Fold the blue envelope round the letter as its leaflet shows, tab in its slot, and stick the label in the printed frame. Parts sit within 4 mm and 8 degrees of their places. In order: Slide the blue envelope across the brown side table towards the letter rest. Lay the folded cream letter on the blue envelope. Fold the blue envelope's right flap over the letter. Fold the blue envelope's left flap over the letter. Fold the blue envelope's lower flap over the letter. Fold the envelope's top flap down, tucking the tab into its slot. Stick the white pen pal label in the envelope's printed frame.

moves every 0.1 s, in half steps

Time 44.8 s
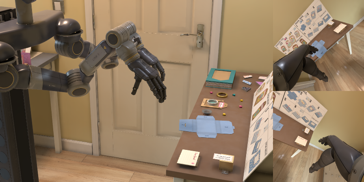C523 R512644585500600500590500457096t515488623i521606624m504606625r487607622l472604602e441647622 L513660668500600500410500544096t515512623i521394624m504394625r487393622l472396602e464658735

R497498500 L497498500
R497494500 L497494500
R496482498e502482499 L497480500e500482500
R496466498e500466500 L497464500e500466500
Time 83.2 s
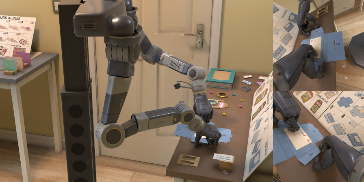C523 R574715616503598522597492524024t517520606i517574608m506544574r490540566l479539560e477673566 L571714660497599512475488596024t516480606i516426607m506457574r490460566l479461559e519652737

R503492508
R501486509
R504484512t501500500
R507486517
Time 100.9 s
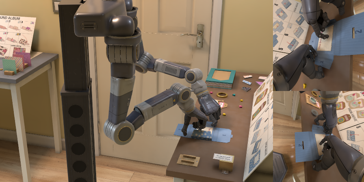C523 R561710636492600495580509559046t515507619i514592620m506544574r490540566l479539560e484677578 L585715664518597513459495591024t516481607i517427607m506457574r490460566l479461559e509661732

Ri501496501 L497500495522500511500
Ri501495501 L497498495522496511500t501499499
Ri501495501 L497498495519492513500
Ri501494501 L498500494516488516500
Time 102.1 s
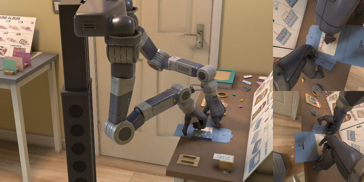C523 R561711637492600495580509559043t515507619i516585619m506544574r490540566l479539560e485677579 L584713663488593534446465576023t516480606i517427608m506457574r490460566l479461559e527656724

L501494504483500497500t503499500i499496501
Ri500497501 L501492509478502496500t503500500
L500494510476504497500i500501500
Ri500501502 L501496512476502497500t501500500i500502499e468508517
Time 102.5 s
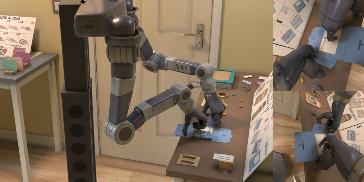C523 R561711636492600495580510559041t515507619i516581620m506544574r490540566l479539560e485677579 L585712664490597522446476581025t519480606i516423609m506457574r490460566l479461559e520659727

Ri500502502 L502498510476502497500t498500501
Ri499503502 L505502511475502496500i500502499
Ri499504501 L507506507470502496500t497501501
Ri499506501 L510508503473500497500
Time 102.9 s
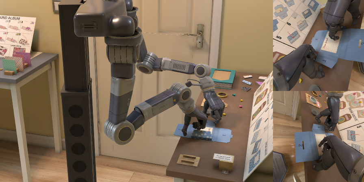C523 R561711636492600495580510559041t515507619i516581620m506544574r490540566l479539560e485677579 L586712666493600503447494585023t518480606i516426608m506457574r490460566l479461559e512662729

Ri499507501 L511506502478500496500
L508504501484500499500
Ri500508501 L502504499493500500500
Ri500509501 L500502497
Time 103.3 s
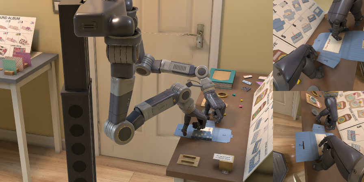C523 R561711636492600495580510559041t515507619i515582620m506544574r490540566l479539560e485677579 L588713665495599488447508585024t516480607i516426608m506457574r490460566l479461559e510664728

Ri500510501
Ri499511501
hold
Ri499512500
Ri499513500
hold
Ri499514500 L500500500498496501500
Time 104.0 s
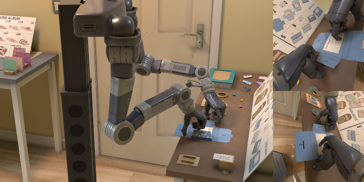C523 R560711636492599495580510559042t515507619i515584620m506544574r490540566l479539560e484677579 L588714665495599488447508585024t516480607i516426608m506457574r490460566l479461559e510664728

L501504502495486503500
Ri499514500 L504506502492478506500
Ri499513500 L504506502491474509500
L502506499491476509500
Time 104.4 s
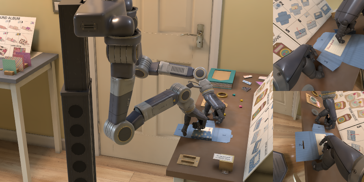C523 R561711636492600495580510559045t515507619i515589619m506544574r490540566l479539560e484677579 L588715665493598482435509576024t516480607i516426608m506457574r490460566l479461559e506666726

Ri499509501 L498504494495484506500
Ri499507501 L496498491500492503500
Ri500504501 L497492492500498500500
Ri500502501 L499488491
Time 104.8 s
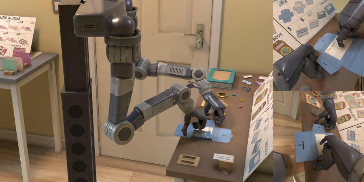C523 R561710636492600495580509559047t515507619i514594620m506544574r490540566l479539560e484677578 L588714664492597479429509570024t516481607i516426608m506457574r490460566l479461559e505667724

Ri500500501 L496484488
Ri501498501 L493486483t500499500
Ri501497501 L493490476e504498502
Ri501496501 L492498471t501499499
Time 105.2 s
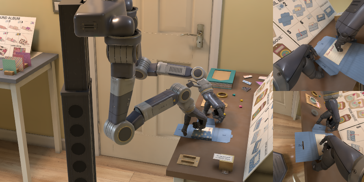C523 R561710637492600495580509559047t515507619i514593620m506544574r490540566l479539560e485677578 L587711660492597479429509570024t516480607i516426608m506457574r490460566l479461559e505667724

Ri501495501 L490502473
Ri501494501 L489506471
Ri501493501 L489508471
Ri501493501 L492506474
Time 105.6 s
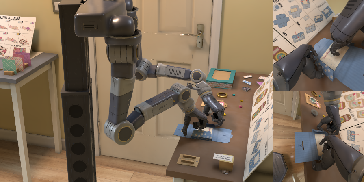C523 R561711637492600495580509559046t515507619i514592620m506544574r490540566l479539560e485677578 L585713654492597479430509570023t516480606i516426608m506457574r490460566l479461559e505668722

Ri502492502 L494506477
Ri502491502 L495504486t501500501
Ri502490501
Ri502489501 L501496509t501501501
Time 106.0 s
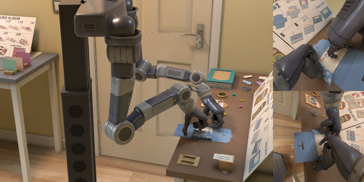C523 R561710637492600495580509559046t515507619i515591620m506544574r490540566l479539560e485677579 L585713652492597479430509570023t517480606i516426608m506457574r490460566l479461559e505669721

Ri501488501 L505494521
Ri501490501 L510492527502508496500
Ri501492500 L511496526505518494500
L511498519509526491500t499500500
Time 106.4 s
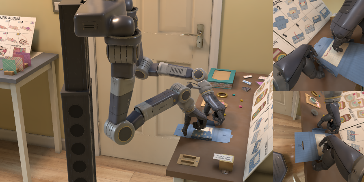C523 R561711637492600495580509559042t515507619i516583620m506544574r490540566l479539560e485677579 L587712658493598482437509577024t517480607i516426608m506457574r490460566l479461559e507667724

L509500509509530489500
Ri500498501 L504500502508532487500
Ri500500501 L502502499510532486500e530480511
Ri500502501 L502502496509528489500
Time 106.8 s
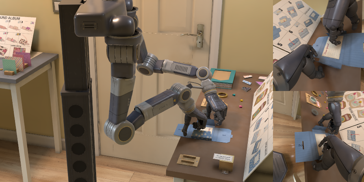C523 R561711636492599495580510559041t515507619i516581620m506544574r490540566l479539560e485677579 L588713658499600490458508590024t517480607i516426608m506457574r490460566l479461559e513663727

Ri500503501 L502500496506522491500
Ri499504502 L500500497503516493500
Ri499506502
Ri499507502 L499500498502502499500
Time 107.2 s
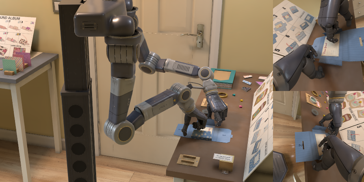C523 R561711636492599495580510559041t515507619i515581620m506544574r490540566l479539560e485677579 L589713658502600492467508594024t517480607i516426608m506457574r490460566l479461559e516661727

Ri499508501
Ri499509501 L500498500
Ri499509501
Ri499510501
Ri499511501
Ri499512501
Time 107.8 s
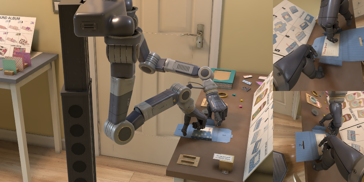C523 R560711636492599495580510559041t515507619i515582620m506544574r490540566l479539560e484677579 L589713658503600493467508594024t517480607i516426608m506457574r490460566l479461559e516661727

Ri499513500 L499504498
L498508494
Ri499514500 L497512492
Ri499514500 L497514492
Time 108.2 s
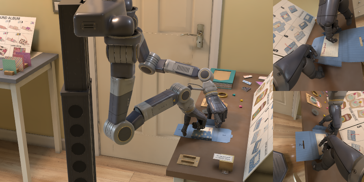C523 R560711636492599495580510560042t515507619i515583620m506544574r490540566l479539560e484677578 L588715657502600493467508594024t517480607i516426608m506457574r490460566l479461559e516661726

Ri499515500 L498514490501500502500
Ri499515500 L496508488
Ri499514500 L496504488
L496502488
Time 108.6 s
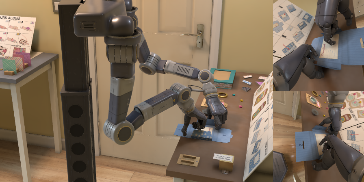C523 R560711636492600495580510559045t515507619i515590620m506544574r490540566l479539560e484677578 L588716655502600494467507594024t516480606i516426608m506457574r490460566l479461559e517662725

L497498492499500498500
Ri500507501 L495494493496500498500
Ri501504501 L495490493493500497500
Ri501501501 L495486493490500497500t502499499
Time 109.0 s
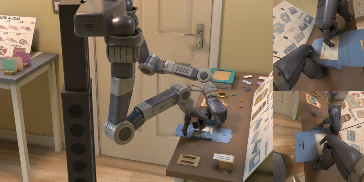C523 R561710636492600495580509559048t515507619i514595620m506544574r490540566l479539560e484677578 L588714654504599491467510594025t515481607i516426608m506457574r490460566l479461559e516662725

Ri501499501 L496486491489500498500
Ri501498501 L495488486492500499500t503498499
Ri501496501 L493492483497500500500
Rt499500500i501495501 L492498481503500500500
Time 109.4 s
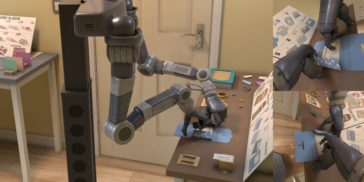C523 R561710636492600495580509559047t515507619i514594620m506544574r490540566l479539560e484677578 L587712652505599486467514593024t516480606i516426608m506457574r490460566l479461559e514663725

Ri501494501 L493504480508500501500
Ri501492502 L495508482511500505500t502499500
Ri501491502 L495512486510500503500
Ri501490502 L495512489506500501500
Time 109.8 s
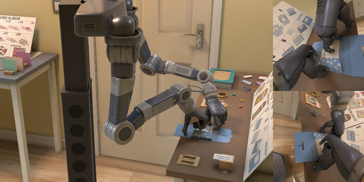C523 R561710637493600495580509559047t514507619i514593620m506544574r490540566l479539560e484677578 L587714649503600493467507594022t518479605i516426608m506457574r490460566l479461559e518662724

Ri501489501 L495510493
Rt501500500i502488501 Lt500501501
Ri502488500 L500498503
Ri502488500 L501490509500500500500t499502502
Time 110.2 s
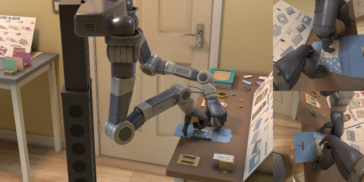C523 R561711637492600495580509559044t515507619i515587620m506544574r490540566l479539560e484677578 L586714649502600494467507594023t518479606i516426608m506457574r490460566l479461559e518662724

Ri501490500 L503484515e505492514
L503482515503500500500
L503482515504500502500t499500500
Ri500497501 L504484512504500502500
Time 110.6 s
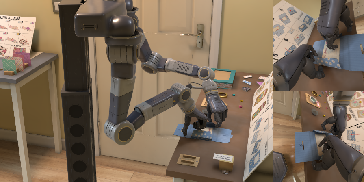C523 R561711636492600495580510559041t515507619i516581620m506544574r490540566l479539560e485677579 L587711653502600495467505594024t517480607i516426608m506457574r490460566l479461559e519660726

Ri500500502 L502490506
Ri500502502 L500494503
Ri500504502
Ri500505501 L500498500502500499500
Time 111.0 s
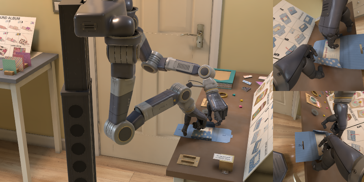C523 R561711636492600495580510559040t515507619i516580620m506544574r490540566l479539560e485677579 L587709654501600496467504594024t516480607i516426608m506457574r490460566l479461559e519660727

Ri500506501
Ri500507501
Ri499508501
Ri499509501
Ri499510501
Ri499511501 Le496508491
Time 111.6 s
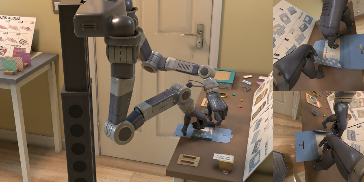C523 R561711636492599495580510559041t515507619i515581620m506544574r490540566l479539560e485677579 L587709654501600497467503594024t516480607i516426608m506457574r490460566l479461559e520660727

Ri499512501 Le484522474
Ri499513501 Le478532462
Ri499514501 Le478532459
Ri499515500 Le480528458
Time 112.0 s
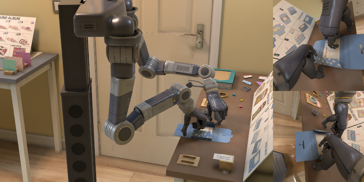C523 R560711636492599495580510559041t515507619i515582620m506544574r490540566l479539560e485677579 L587709654501600497467504594024t516480607i516426608m506457574r490460566l479461559e516665720

Ri499516500 Le483524458
Le486522459
Ri499514500 Le486518459
Ri499512500 Le487514460
